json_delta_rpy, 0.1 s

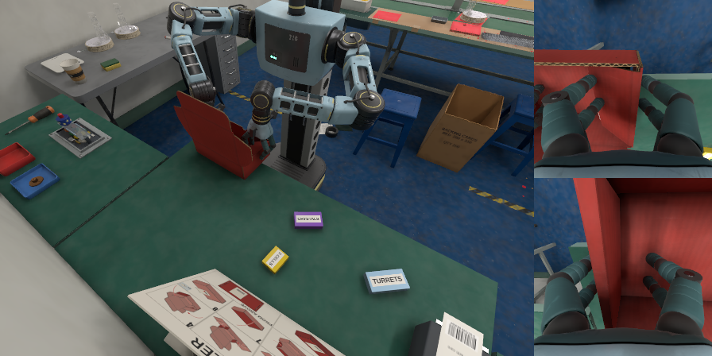R 494 -105 821, 0 -8 -100, 2 100 -8, 58, tips 19 -37 131, 19 38 131, -19 38 131, -19 -37 131. L 458 106 854, 8 -7 -99, 5 100 -7, 56, tips 19 29 131, 19 -42 132, -19 -36 132, -19 30 131. Base. Camera 968 498 1489, -51 -36 -78, -56 83 -1

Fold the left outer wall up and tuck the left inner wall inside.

{"right": {"grip": 0.57}, "left": {"position": {"x": -0.1, "y": 0.9, "z": -2.8}, "rotation": {"roll": 1.8, "pitch": -0.7, "yaw": 0.3}, "grip": 0.35, "thumb": {"thumb_x": 0.0, "thumb_y": -1.8, "thumb_z": -0.4}, "index": {"index_x": 0.0, "index_y": 2.4, "index_z": -0.3}, "middle": {"middle_x": 0.0, "middle_y": 2.3, "middle_z": -0.9}, "ring": {"ring_x": 0.0, "ring_y": -1.7, "ring_z": -0.3}}}
